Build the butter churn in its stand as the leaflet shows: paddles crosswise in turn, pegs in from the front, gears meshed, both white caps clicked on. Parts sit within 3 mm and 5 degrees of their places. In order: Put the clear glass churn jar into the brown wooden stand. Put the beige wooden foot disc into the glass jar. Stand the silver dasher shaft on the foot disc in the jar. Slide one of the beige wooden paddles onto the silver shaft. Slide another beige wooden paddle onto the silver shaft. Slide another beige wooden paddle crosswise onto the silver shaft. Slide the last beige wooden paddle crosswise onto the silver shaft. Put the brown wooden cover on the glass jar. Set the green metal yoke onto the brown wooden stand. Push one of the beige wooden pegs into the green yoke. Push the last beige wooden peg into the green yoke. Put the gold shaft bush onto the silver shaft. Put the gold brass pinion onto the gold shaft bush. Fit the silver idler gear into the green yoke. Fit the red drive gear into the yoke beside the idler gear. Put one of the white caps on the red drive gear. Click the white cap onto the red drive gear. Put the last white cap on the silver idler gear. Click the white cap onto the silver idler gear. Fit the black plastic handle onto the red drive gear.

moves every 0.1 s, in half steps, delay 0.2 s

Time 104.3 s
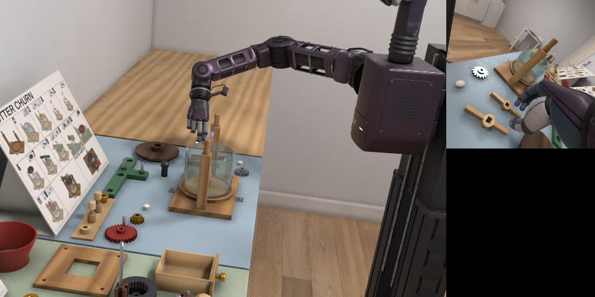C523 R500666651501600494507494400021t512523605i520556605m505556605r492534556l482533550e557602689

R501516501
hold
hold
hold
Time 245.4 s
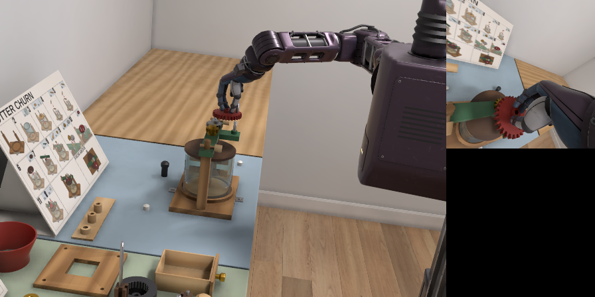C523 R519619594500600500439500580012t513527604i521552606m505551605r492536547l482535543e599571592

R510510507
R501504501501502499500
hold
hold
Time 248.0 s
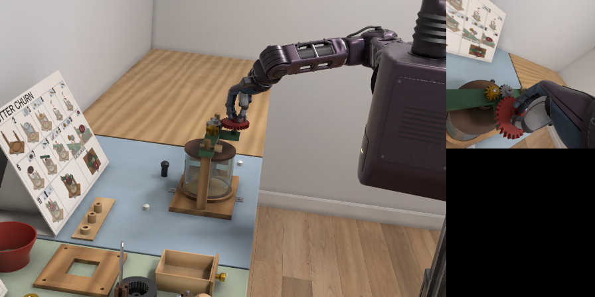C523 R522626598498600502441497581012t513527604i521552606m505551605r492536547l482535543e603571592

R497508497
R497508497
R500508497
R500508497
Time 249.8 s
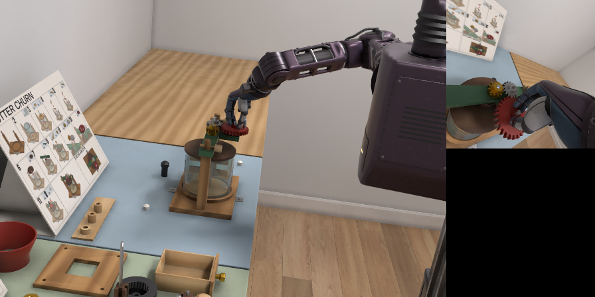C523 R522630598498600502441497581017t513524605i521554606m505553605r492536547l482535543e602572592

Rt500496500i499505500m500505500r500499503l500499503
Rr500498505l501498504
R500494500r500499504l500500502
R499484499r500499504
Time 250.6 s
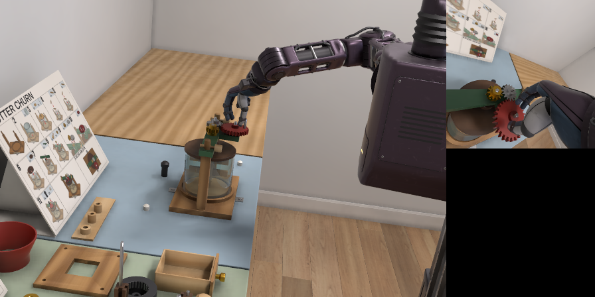C523 R520625596498600502441497581031t513518605i520561606m505561605r492534555l482533549e601572592

R445486464499504499500e436500501
R435492457499506499500e417476498
R420494450500506500500e397456492
R412500444500508500500t500503500i500498500m500499500
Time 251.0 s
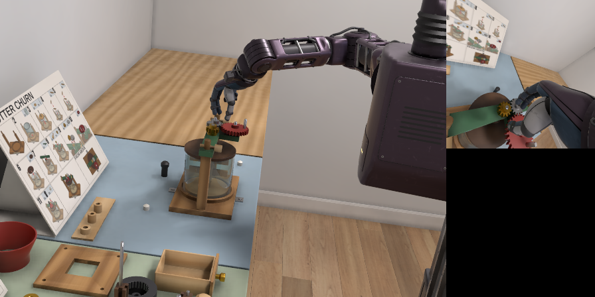C523 R509622589498600501444498583031t513518605i520561606m505561605r492534556l482533550e587572592

R412510441500508500500t500509498i500495499m500497499r500500499l500500499
R420528441500508500500t500504499i500497499m500499500l500500501
R431544444500508500500t500508498i499495499m500496499r500500498l500500499
R444564451500510500500t500496501i500501501m500500501r500500501l500500501
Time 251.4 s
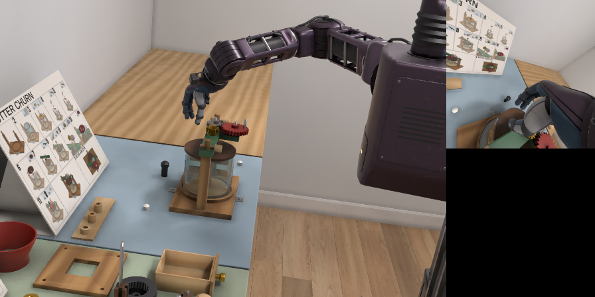C523 R490624578499600501449498586022t513524603i520557605m505559604r492534555l482533549e564567586

R451578461500508500500i500502501r500500501
R458590471500508500500e421486445
R462598478499508501500e424496443
R465594487500508503500e444534448
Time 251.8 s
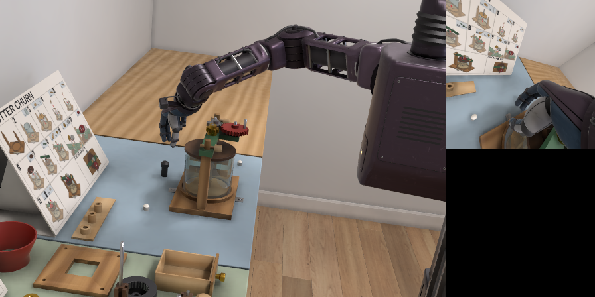C523 R479641569500600500454500589025t513521604i520558606m505559605r492534556l482533550e547571576

R469604486499506499500e460574450
R472594488500506500500e471576450
R479586490500506500500e477570450
R486566491
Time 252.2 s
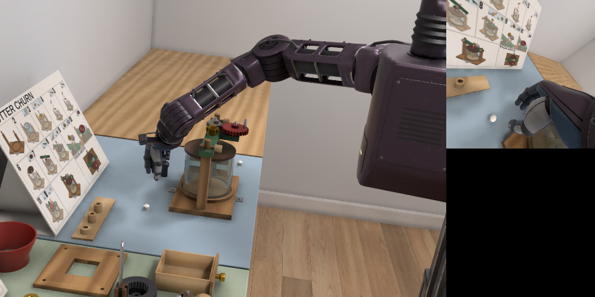C523 R472661567500600500459500591026t513520604i520559606m505559605r492534556l482533550e537582565

R493542493499502501500
R499520496
R501506499
hold
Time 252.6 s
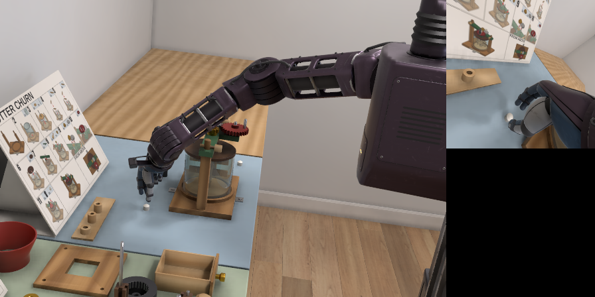C523 R469671566500600499461501592026t513520604i520559606m505559605r492534556l482533550e534590558

R501500499
hold
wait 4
R504498499
hold
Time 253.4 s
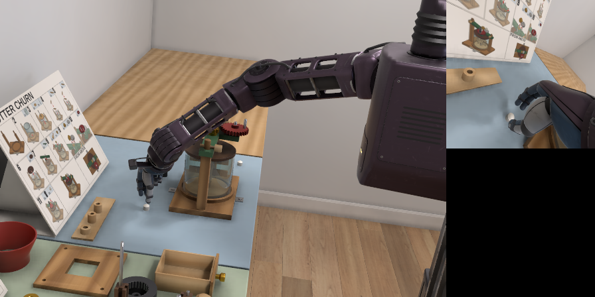C523 R469672566500600499461500592026t513520604i520559606m505559605r492534556l482533550e534590558

R501498499
hold
hold
hold
R501508499
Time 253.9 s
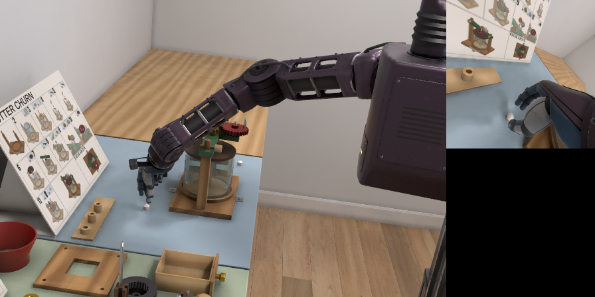C523 R469671566500600499461500592026t513520604i520559606m505559605r492534556l482533550e534590559

R503520500
R503528500
R503528500503500500500t500505500i500494500m500495500
R501522499
R501512499t500505500i500494500m500495500
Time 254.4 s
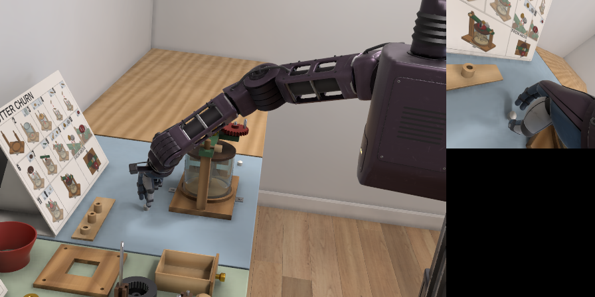C523 R470676567500600500461500592026t513520604i520559606m505559605r492534556l482533550e534594556

R501506499t500504500i500493500m500495500
Rt500504500i500494500m500495500
Rt500504500i500493500m500495500
Rt500499500i500498499m500494500
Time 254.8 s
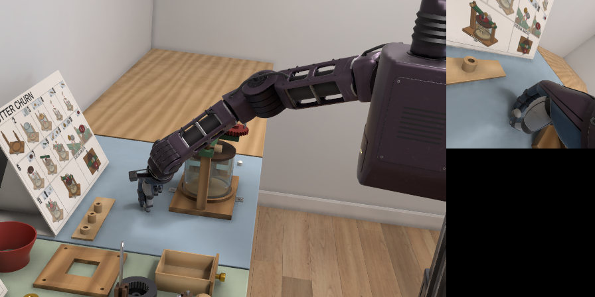C523 R470679567500600500461500592013t513526604i520551606m505552606r492534556l482533550e534596555

Rt500504499i499496499m500498499
Rt501512496i499494497m500496497r500500498l500500498
Rt502520493i498492497m500495496l501500498
R501492499t502520493i498491496m499493496r500500497
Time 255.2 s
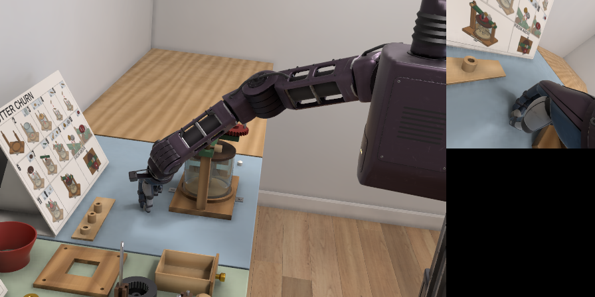C523 R470679567500600501461500592010t513525605i520548606m505548606r492534556l482533550e534596555

R503482497500498500500l501500498
R506468500500494500500t501517494i498490496r500500498
R510454504500486500500r500500498l500500498
R513442507500478500500r500500498l500500498e521446553
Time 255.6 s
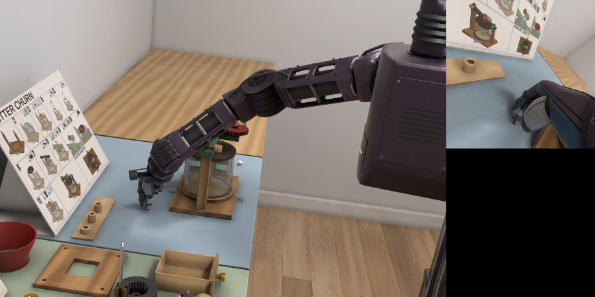C523 R470677567500600500460500592007t513528604i520548605m504549605r492534553l483533548e535593557

R520436509501470501500e530440560
R524434510500466500500r500500498l500500498e540442561
R525434512500464500500e545448557
R524434513500462500500e548448551
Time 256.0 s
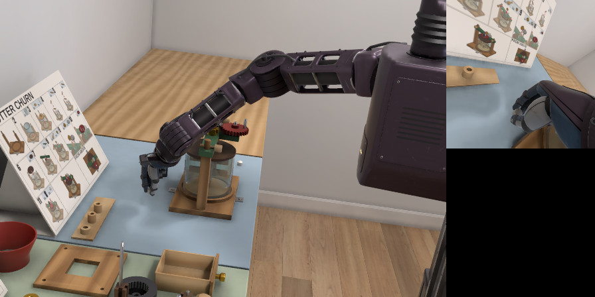C523 R473665569499600501444499583007t513528604i520547605m504549605r492534551l482533546e541582569

R522432512500460500500r500501498l500501499
R522434512500462500500
R524434513500462500500
R524434513501462501500
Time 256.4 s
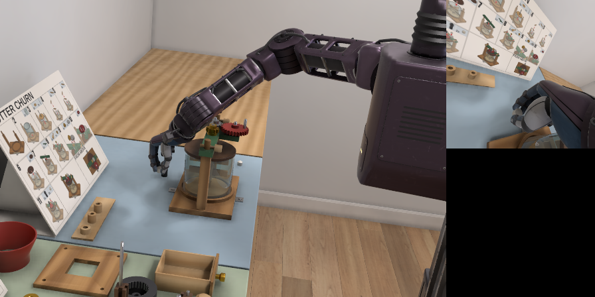C523 R478651572499600501424498565007t513528604i520547605m504549605r492534548l482533544e552571579

R524434513501462501500
R524436513500462500500r499501499l500501499
R524434513500462500500e559474523
R527438513501462499500
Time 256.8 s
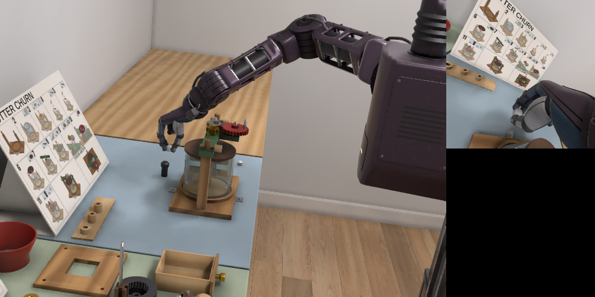C523 R482637575497600502409497541007t513528604i520547605m504549605r492534548l482534544e564564586

R530442516503462500500
R534450520501462501500
R539456523500462500500e562504515
R545462526500462500500
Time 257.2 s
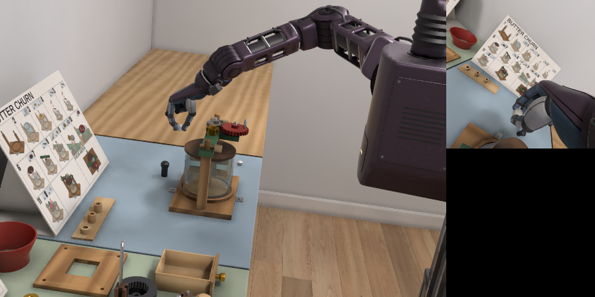C523 R488625579497600502401496515007t513528604i520547605m504549605r491535547l482535543e576560590

R549468527501462499500
R551472529503462500500
R552476530503462500500
R555486530500462500500
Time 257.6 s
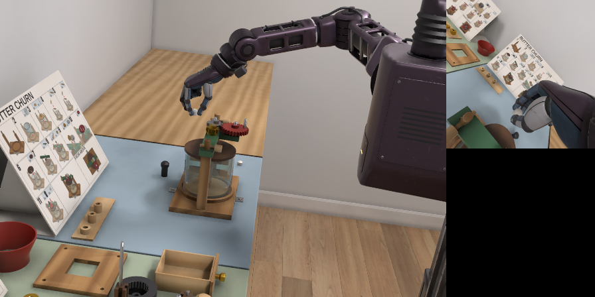C523 R497617585496600502401496488007t513528604i520547605m504549605r491535547l482535543e589562592

R556498529500460500500
R561510528503460500500
R563524528503462500500
R559530523500466500500
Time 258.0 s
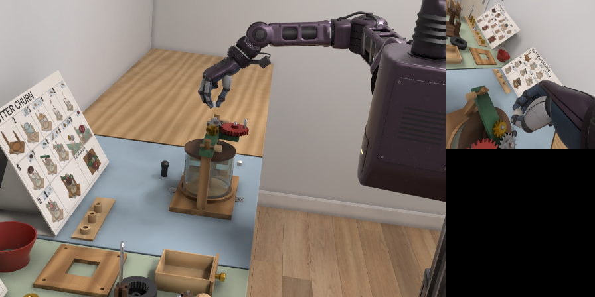C523 R509615591495600501408496461007t513528604i520547605m504549605r491535547l482535543e598565592

R549534519500472500500
R534530512501480499500
R520524506501488499500
R510514502501494499500
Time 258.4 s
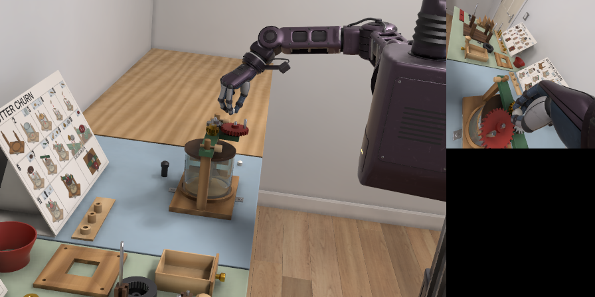C523 R521622596494600500419495441007t513528604i520547605m504549605r491535547l482535543e602567592

hold
hold
hold
hold
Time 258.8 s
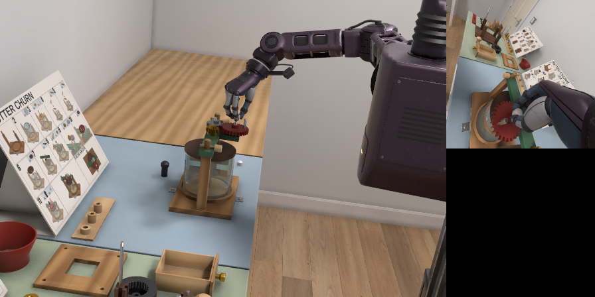C523 R522624597495600501421496438007t513528604i520547605m504549605r491535547l482535543e602568592

hold
hold
hold
R499500496
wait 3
R499500499499500499500
R497502500496500496500
R497506500494500494500
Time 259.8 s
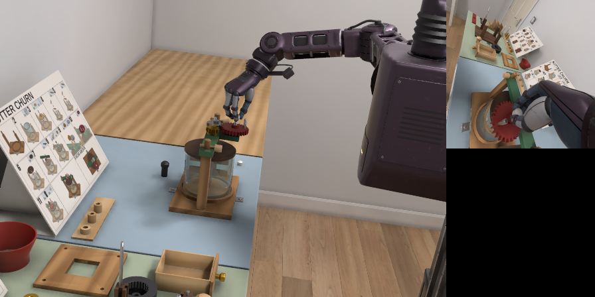C523 R522625597495600501421496438007t513528604i520547605m504549605r491535547l482535543e602568592

R497506500493500493500t500517494i498490496m501493498r500501500
R499506501494500494500
R499508499
R500510497
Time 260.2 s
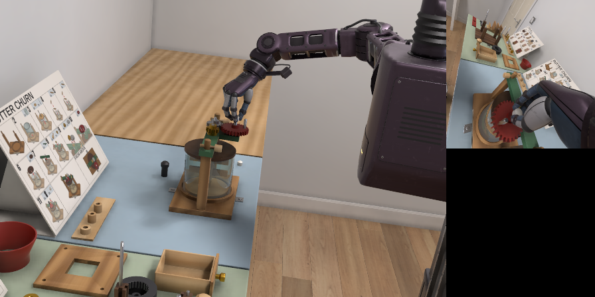C523 R522626598499600496421497438007t512529604i520547605m505549605r491536547l482535543e598568592

R500510497
R500508497t503515495i498491497m499493496
R499498499t504517494i497491497m499492496
R497494497
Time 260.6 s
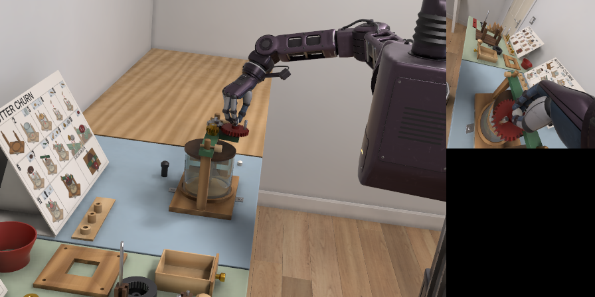C523 R522628598500600496421497438007t511528604i520546605m506549606r491536547l482535543e598568592

Ri497491496
hold
hold
hold
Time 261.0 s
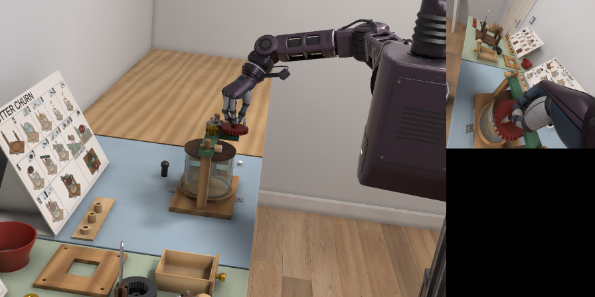C523 R522627598500600496421497438007t512528604i519547606m505549605r491536547l482535543e598568592

Rt502512496i499493498m500495498
Rt501504499i500498499m500498499
Rt500499500i500501500m500501500
Rt500497500i500503500m500504500
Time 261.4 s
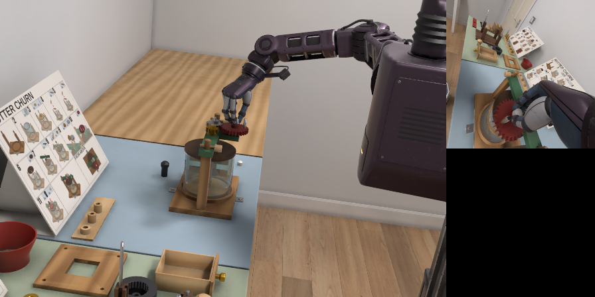C523 R522627598500600496421497438008t512528604i520547606m506549605r491536547l482535543e598568592

Rt500495500i500506500m500506500
Rt500493500i500510500m500508500r500500503l501498502
Rt500495500i500508500m500505500r500499503l500498505
Rt501499500i500504500m500502500r500498506l500499503
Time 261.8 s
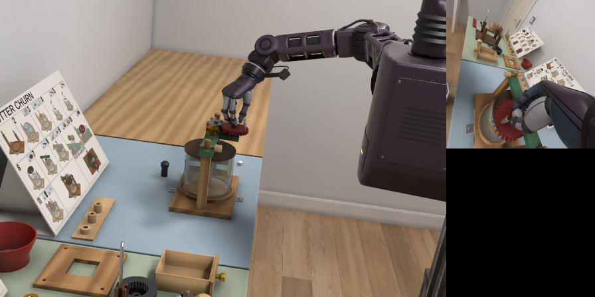C523 R522627598500600496421497438016t512524604i520552606m506554605r491536547l482535543e598568592

R500498497l500500502
R501490499506498503500r500500503l501500501
R501484499510498504500r500500502
R501480499r500500502l500500501
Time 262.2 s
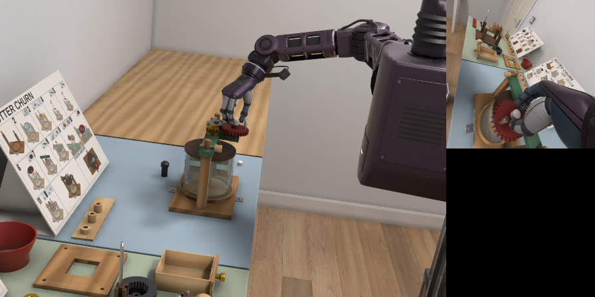C523 R522627598500600496421497438024t513521604i520558606m506557605r492534553l482533547e598568592

R501482499504500501500l500500501
Rl500500501
R500496497500500500500l500500501
Rt500501500i500498500m500498500l500500502
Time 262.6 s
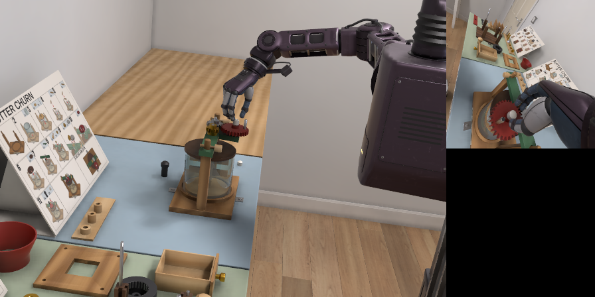C523 R522624598497600501422498438023t513521604i520558606m506557605r492534555l482533548e600567592

Rt500505500i500494500m500495500
R500500497i500494500m500495500
Rt500504500i500494500m500495500
Rt500504500i500494500m500495500
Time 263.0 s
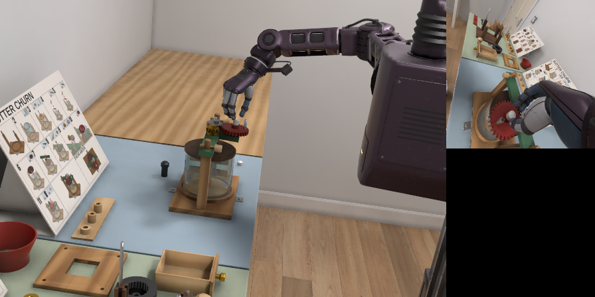C523 R522624598498600500422498438016t513525604i520553606m506553605r492534555l482533550e600567592

Rt500504500i500494500m500495500
Rt500504500i500493500m500494500
Rt500504500i500494499m500494500
Rt500504500m500494500
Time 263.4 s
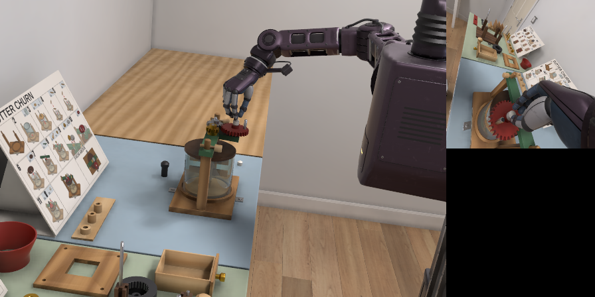C523 R522624598498600500422498438005t513529604i520546606m506547606r492534555l482533550e600567592

Rt500504500
Rt500505500
R500502497t500502499m500499499
R500508497t500506498i499497499m499497498l501500499
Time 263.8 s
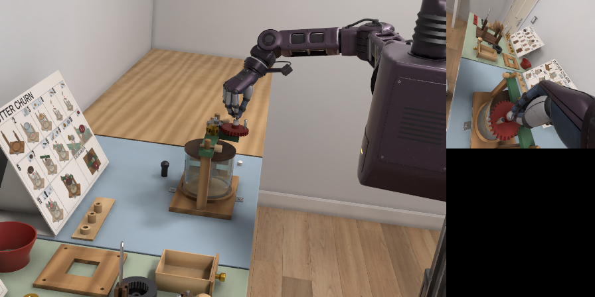C523 R522624598498600500422498438000t513533605i520542605m506542606r492534555l482533550e600567592

R500510497t501512495i498493498m499494496r500500497l501500498
R499510499t501510496i498494498m499495497
R499510499t500506498i499496499m500495499l501500498
R499512499m500496499r500500498l500500498
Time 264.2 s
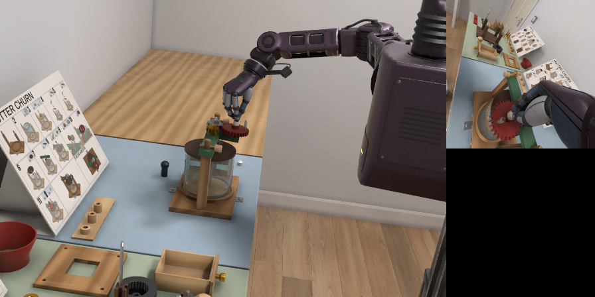C523 R522625598497600500422498438000t513535604i520541605m505541604r492534553l482533548e600568592

R499514499i499497499r500500498
Rr500501498l500501499
Rr500501499
hold
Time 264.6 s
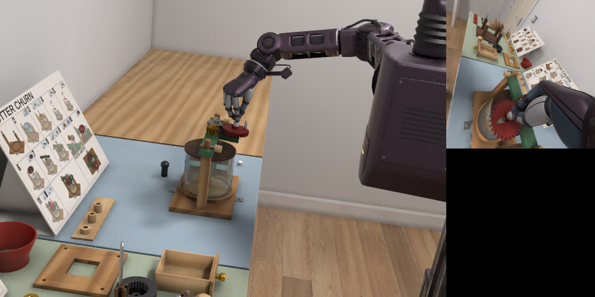C523 R522626598497600500422498438000t513534604i520540605m505539605r492534551l482533546e599568592

hold
R497502497i499498499r500500501
R497492497t500501499i500506501m500503500l500500501
R494474494t500492500i500512501m500512501r500500502
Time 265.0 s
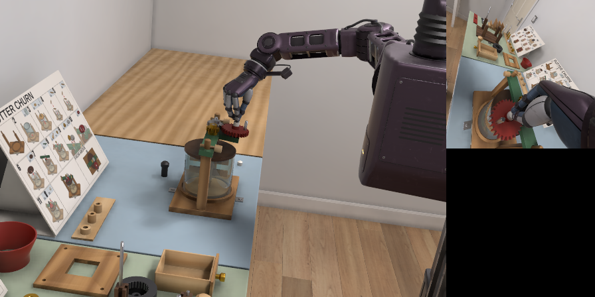C523 R522626598497600500422498438000t513534604i520540605m505539605r492535551l482534546e599568592

R490456487t500487500i501516501m500517500r500500503l500500502
R481452471501502501500t500487500i500514500m500516500r500500502
R471458459504504501500t500491500i500509499m500509500r500500502
R461472451504506501500l500500501
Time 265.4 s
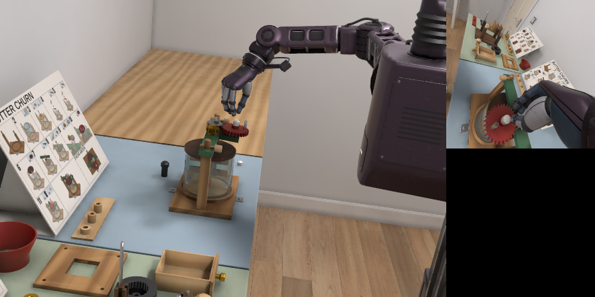C523 R519619595497600501422498438018t513524604i520554606m505555605r492535554l482534548e600567592

R457486447504504501500
R465498459i500501500r500499501
R478504471501502501500
R490504484
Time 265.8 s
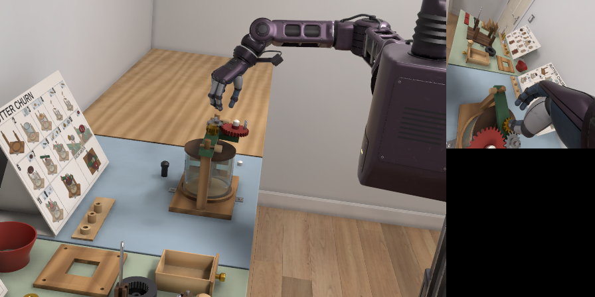C523 R511615586497600504420499440026t513520604i520558605m506558605r492534555l482534549e595565592

Rl500499501
hold
hold
hold
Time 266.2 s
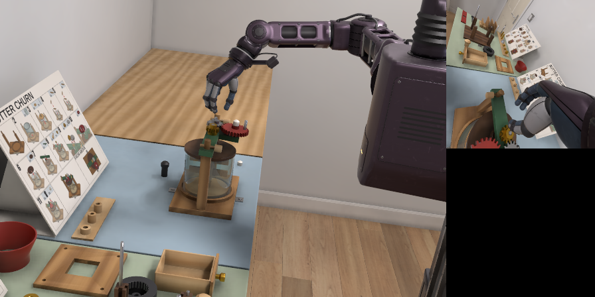C523 R510616585496600504419499441026t513519604i520558605m506558605r492534555l482533550e594565592

B500498500
B501493502
B502485504
B502477506
B503470508
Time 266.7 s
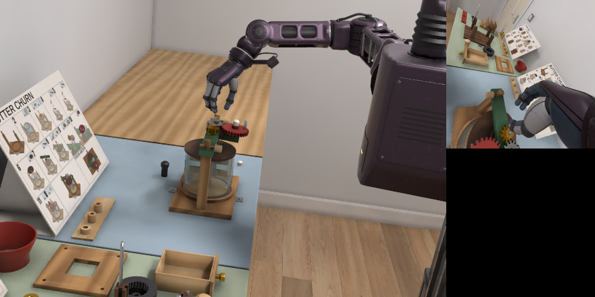C523 R510615586496600504420499440026t513519604i520558605m506558605r492534555l482533550e594565596

B504463510
B504458511
B504453512
B505449513
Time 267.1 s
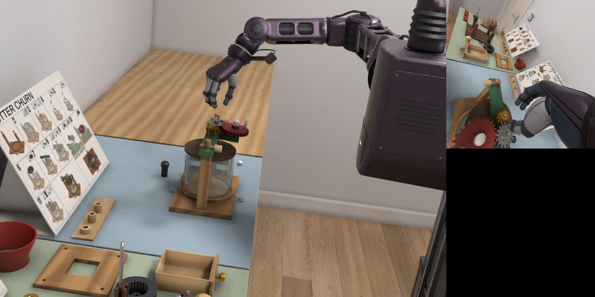C523 R510616598496600504421499438026t513519604i520558605m506558605r492534555l482533550e593565611

R500498497 B506446514
B506445515
B506445515
B506445514
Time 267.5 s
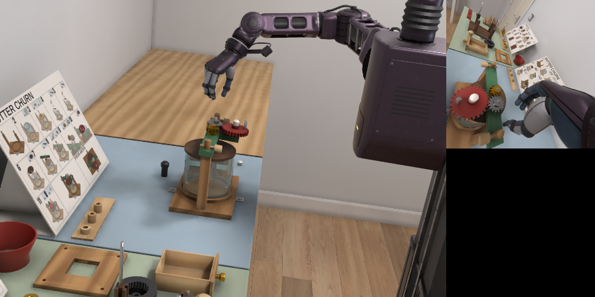C523 R508616617496600503424499435026t513519604i520558605m506558605r492534555l482533550e591565633

B506447514
B505451513
B504455512
B504461510
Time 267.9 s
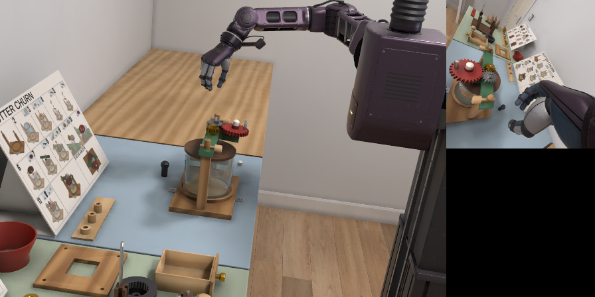C523 R505616636496600503427499432026t513519604i520558605m506558605r492534555l482533550e588565656

B504466509
B503472507
B502480505
B501488503
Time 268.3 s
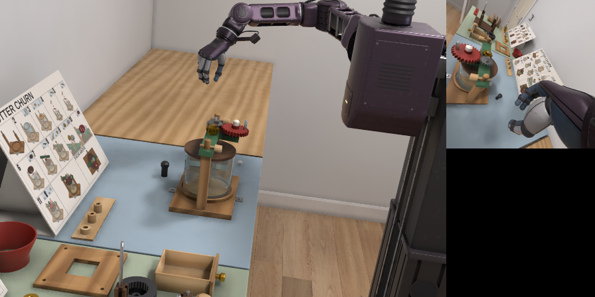C523 R503616650496600503429499430026t513519604i520558605m506558605r492534555l482533550e585565671

hold
hold
hold
hold
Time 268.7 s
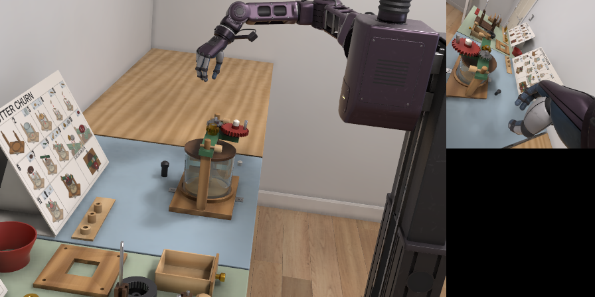C523 R502616653496600503429499429026t513519604i520558605m506558605r492534555l482533550e584565674

hold
hold
hold
hold
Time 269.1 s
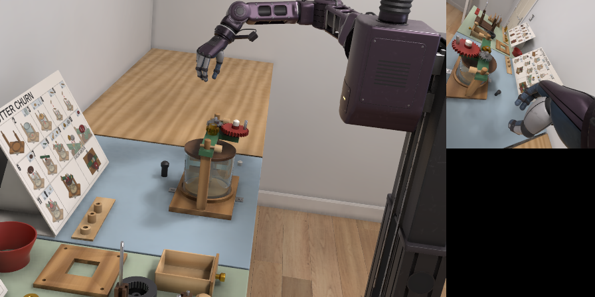C523 R502616653496600503429499429026t513519604i520558605m506558605r492534555l482533550e585565673

R507510496500498500500
R516524496500494500500
R526544495499490499500
R534562495499486499500
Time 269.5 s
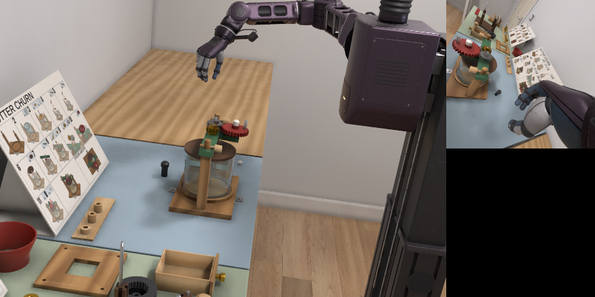C523 R503617653496600503430499428026t513519604i520558605m506558605r492534555l482533550e585566674

R543576492500484497500
R547582491500482497500
R548586489499482499500
R548588489499482499500
